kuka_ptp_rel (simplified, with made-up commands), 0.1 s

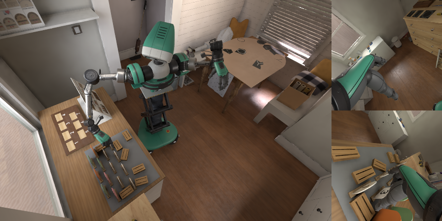R joints 64 111 -94 95 -34 38 85, 309 -571 119, 14 -13 -98, 77 64 3, 72, tips 15 -12 123, 15 105 124, 6 44 75, -10 40 66, -21 39 60. L joints 113 42 -54 93 78 -115 44, 447 196 593, 0 0 -100, -100 0 0, 96, tips 15 12 123, 21 -106 124, 4 -106 125, -13 -107 122, -28 -104 102. Torso joints 340. Base. Camera 966 -472 1268, -52 32 -79, 45 89 6

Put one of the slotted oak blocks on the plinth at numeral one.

R: PTP_REL {A1 -1.26, A2 1.07, A3 -0.31, A4 0.05, A5 1.40, A6 -1.28, A7 3.46}
R: GRIP(71.7)
